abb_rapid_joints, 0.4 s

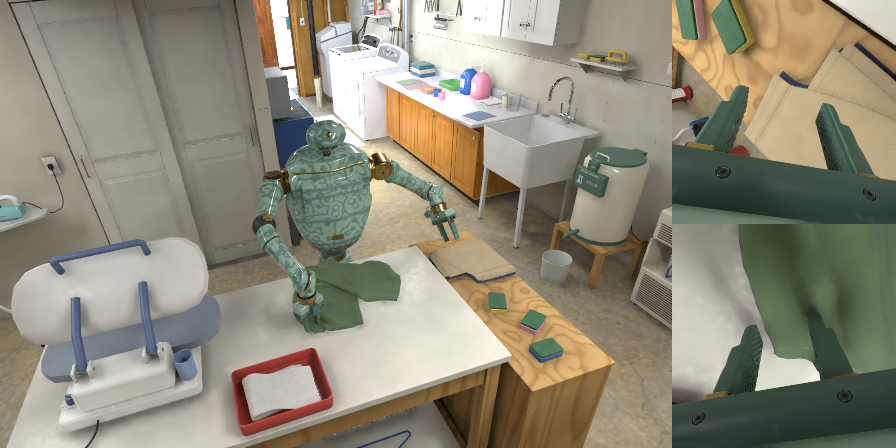R joints 93 20 -116 50 -96 77 -26, 621 -218 21, 3 2 -100, -53 85 0, 40. L joints -6 52 22 134 77 -112 -14, 407 443 132, 55 19 -81, -76 -28 -58, 60. Torso joints 341. Base. Camera 1822 -317 1162, -85 16 -51, 23 97 -8
T_ROB_R: MoveAbsJ [93.5,20.1,-115.6,50.3,-96.1,77.3,-26.0], vmax, fine, tool0;
T_ROB_R: g_MoveTo 40.4;
T_ROB_L: MoveAbsJ [-6.1,51.9,21.7,134.4,76.8,-111.7,-14.1], vmax, fine, tool0;
T_ROB_L: g_MoveTo 60.0;
Set_torso [341.4];
Set_base [0.0,0.0,0.0];

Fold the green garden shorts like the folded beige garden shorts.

T_ROB_R: MoveAbsJ [91.8,19.8,-114.0,46.6,-93.4,78.5,-31.2], vmax, fine, tool0;
